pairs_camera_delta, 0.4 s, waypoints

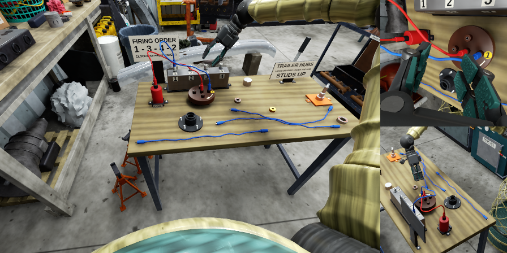R 97 -327 843, -58 59 56, 81 50 31, 49. Base. Camera 619, 0 -69 -72

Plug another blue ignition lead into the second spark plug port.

position x=+34 y=+29 z=-8 rotation rx=-9.2 ry=+8.8 rz=+11.9 | base forward=+0 left=+0 turn_left=+0.0
